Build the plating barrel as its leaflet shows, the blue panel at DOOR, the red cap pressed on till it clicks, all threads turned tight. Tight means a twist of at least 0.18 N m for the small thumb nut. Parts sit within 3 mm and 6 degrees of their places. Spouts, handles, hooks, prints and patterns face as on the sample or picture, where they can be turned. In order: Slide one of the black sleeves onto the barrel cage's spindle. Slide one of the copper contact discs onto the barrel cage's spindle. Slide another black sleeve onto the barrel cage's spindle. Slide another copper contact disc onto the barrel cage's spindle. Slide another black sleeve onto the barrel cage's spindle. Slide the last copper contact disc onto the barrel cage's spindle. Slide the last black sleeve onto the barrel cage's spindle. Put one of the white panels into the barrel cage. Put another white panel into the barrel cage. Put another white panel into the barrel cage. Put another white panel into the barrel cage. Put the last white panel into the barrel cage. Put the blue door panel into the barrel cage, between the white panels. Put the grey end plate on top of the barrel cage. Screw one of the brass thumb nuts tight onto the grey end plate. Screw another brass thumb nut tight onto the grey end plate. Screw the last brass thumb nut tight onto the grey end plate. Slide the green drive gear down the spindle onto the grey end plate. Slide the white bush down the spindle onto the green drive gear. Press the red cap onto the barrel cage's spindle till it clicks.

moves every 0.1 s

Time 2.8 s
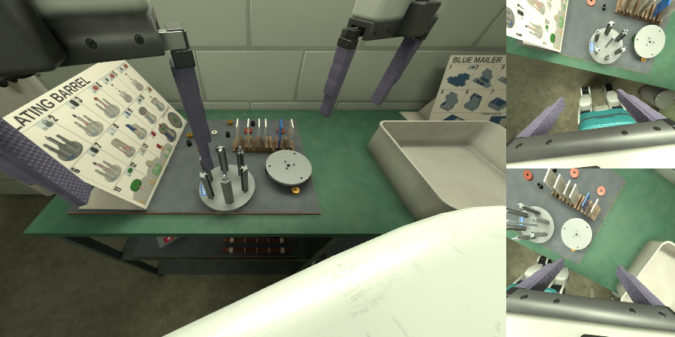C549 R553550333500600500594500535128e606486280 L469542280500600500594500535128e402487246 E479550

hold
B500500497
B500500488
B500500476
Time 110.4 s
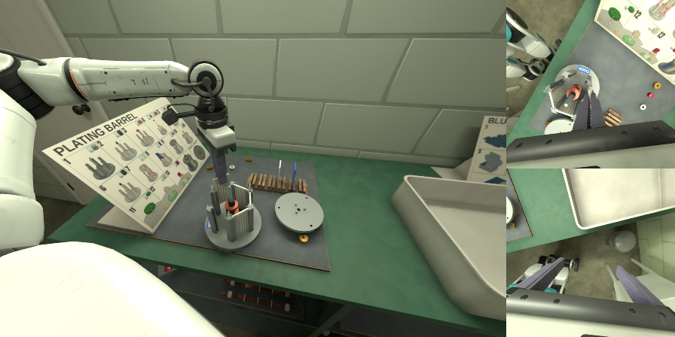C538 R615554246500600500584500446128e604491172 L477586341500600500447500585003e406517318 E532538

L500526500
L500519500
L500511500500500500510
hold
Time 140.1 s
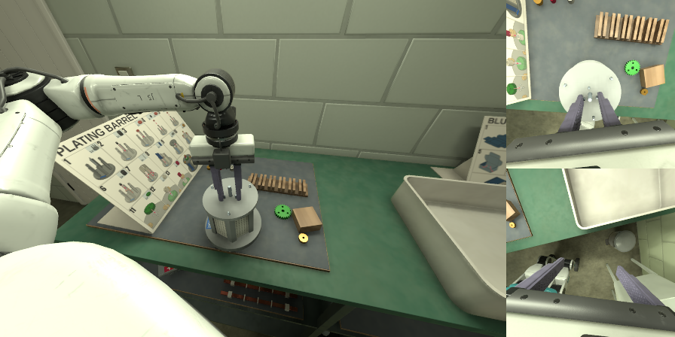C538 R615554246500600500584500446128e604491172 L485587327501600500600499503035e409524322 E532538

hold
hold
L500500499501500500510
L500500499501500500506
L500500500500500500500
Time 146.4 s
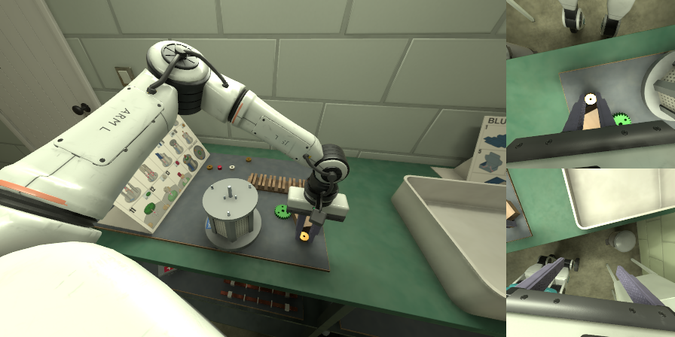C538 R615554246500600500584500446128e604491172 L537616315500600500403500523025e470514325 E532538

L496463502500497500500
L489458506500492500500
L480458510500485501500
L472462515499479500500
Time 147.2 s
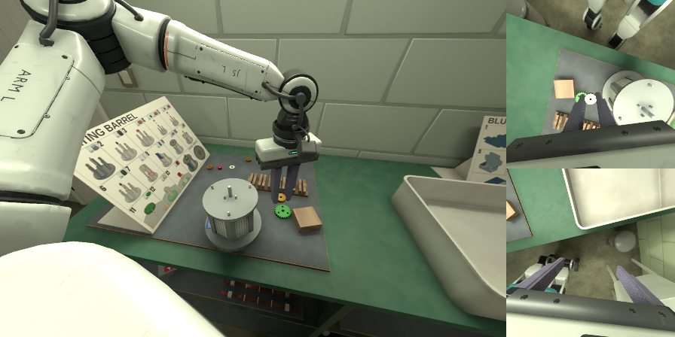C538 R615554246500600500584500446128e604491172 L518587325501600501403501474025e443499321 E532538

L461479522500471501500e461504498
L463484521500472501500e464507498
L468491518500475501500e469511499
L479502512500484501500e482511501
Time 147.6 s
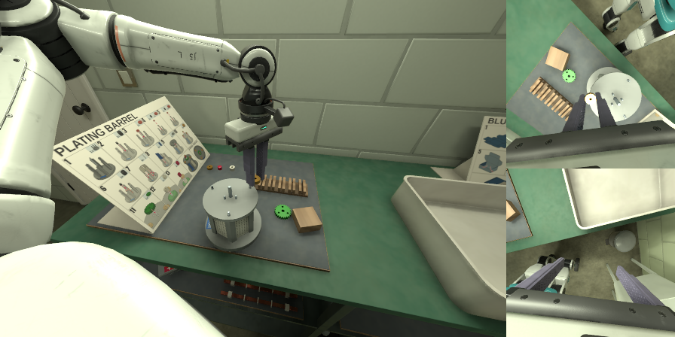C538 R615554246500600500584500446128e604491172 L500579336501600500427501432025e427502321 E532538

L491509505500493501500
L498507502
hold
L500500500
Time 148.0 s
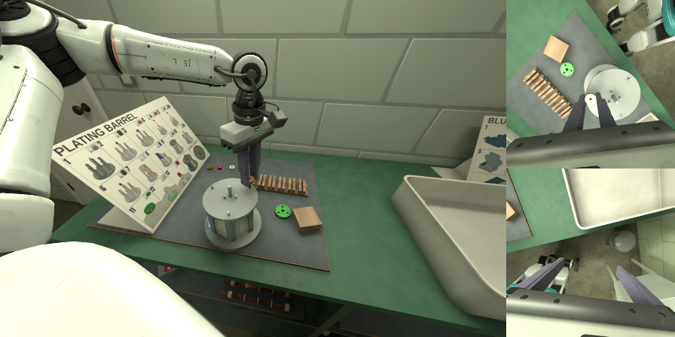C538 R615554246500600500584500446128e604491172 L498581337500600500431500427025e425504321 E532538

hold
L500501500
L500503500
L500505500
L500505500
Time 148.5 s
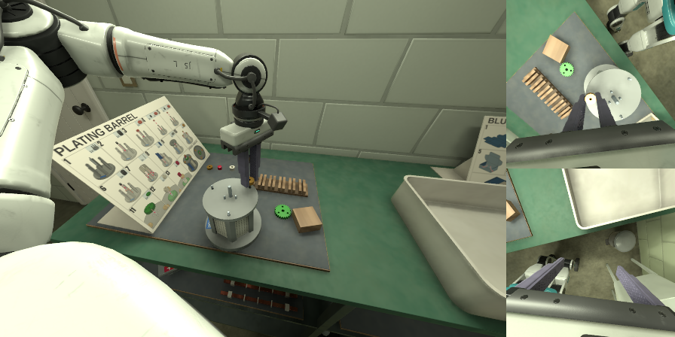C538 R615554246500600500584500446128e604491172 L498582337500600500431500427025e425504321 E532538

L500505500
L501505500e498506503
L501506500e498509504
L500506500e498508504
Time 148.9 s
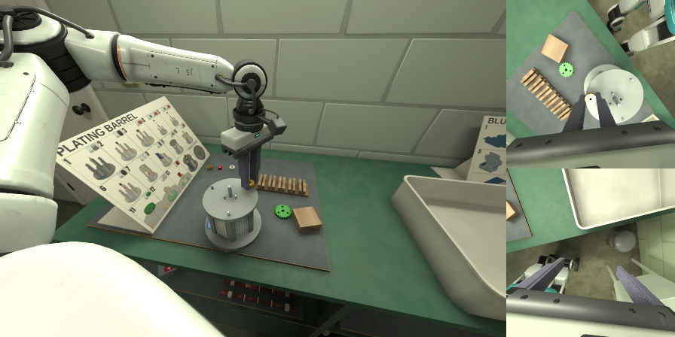C538 R615554246500600500584500446128e604491172 L498585337500600500431500427025e425507323 E532538

L500504500e498505502
L500502500
hold
hold
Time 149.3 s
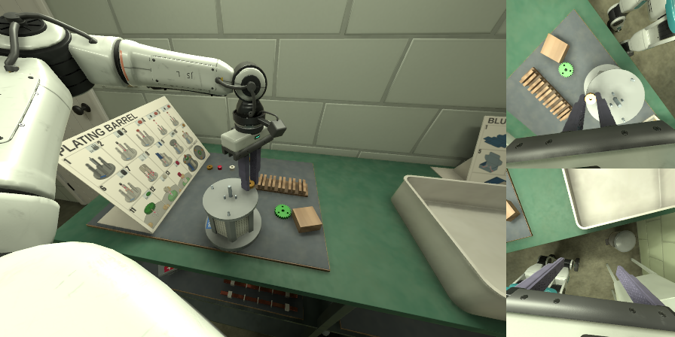C538 R615554246500600500584500446128e604491172 L498585337500600500431500427025e425508323 E532538

L500502500500522500490
L500502500500544500500
L500502500500551500500
L500502500500549500500e498506502
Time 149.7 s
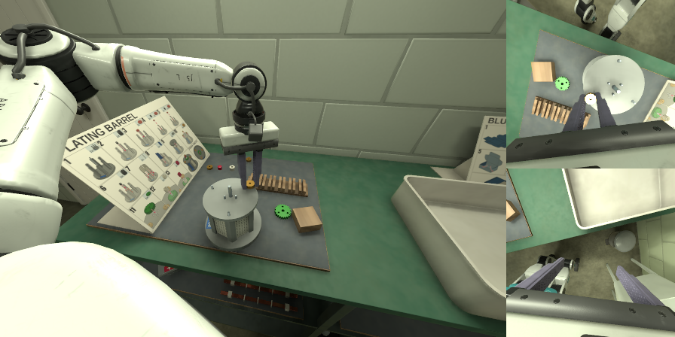C538 R615554246500600500584500446128e604491172 L498585337500600500402500480025e424511324 E532538

L500502500500537500500
L500502500500525500500
L500502500500519500500
L500502500500518500500
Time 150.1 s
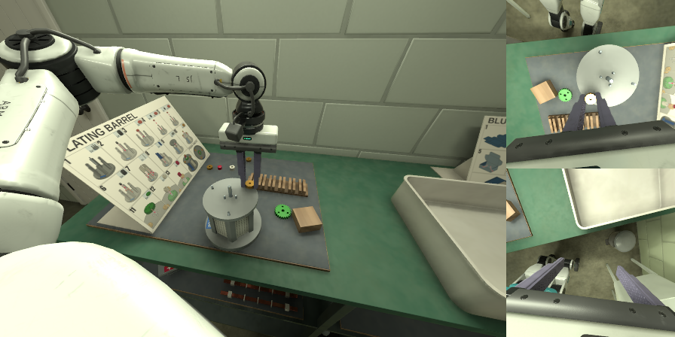C538 R615554246500600500584500446128e604491172 L498585337500600500402500518025e424512325 E532538

L500502500500518500500
L500502500500520500500
L500502500500532500500
L500502500500545500500e501504502
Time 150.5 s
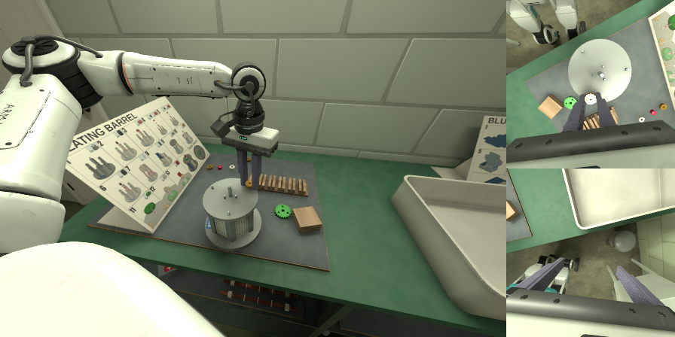C538 R615554246500600500584500446128e604491172 L498585337500600500417500556025e423514325 E532538

L500502500500551500500
L500502500500552500500
L500502500500552500500e501505502
L500502500500552500500
